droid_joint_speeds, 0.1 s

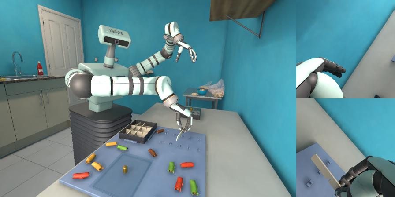R joints 97 53 -72 85 84 -72 68, 681 -121 67, 1 -1 -100, 97 22 1, 0, tips 13 33 105, 18 45 106, 4 44 106. L joints 133 69 -74 95 126 -110 92, 561 160 346, 0 0 -100, -100 0 0, 81, tips 13 10 103, 18 -89 104, 3 -90 105. Torso joints 130. Camera 868 -657 329, -55 80 -24, 82 57 2

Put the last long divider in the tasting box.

[-0.12, 0.61, -0.01, 1.20, -0.12, -0.23, 0.71, 1.00, 0.000, 0.000, 0.000, 0.000, 0.000, 0.000, 0.000, 0.000, 0.000, 0.00, 0.00, 0.00, 0.00, 0.00, 0.00, 0.00, 0.00, 0.000, 0.000, 0.000, 0.000, 0.000, 0.000, 0.000, 0.000, 0.000, 0.000]
